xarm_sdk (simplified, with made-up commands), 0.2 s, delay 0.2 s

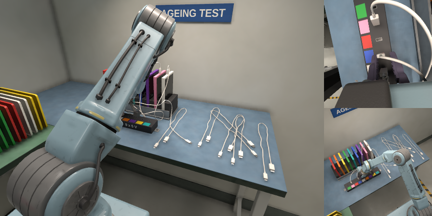R 566 254 857, 0 57 -82, 100 0 0, 25. Camera -77 -248 1271, 82 34 -45, 38 -92 0
arm.set_servo_cartesian([566.3, 253.8, 856.9, -179.9, -34.9, 90.2])
arm.set_gripper_position(293)

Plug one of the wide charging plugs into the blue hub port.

arm.set_servo_cartesian([565.1, 240.2, 877.2, -179.9, -34.9, 90.1])
arm.set_gripper_position(269)
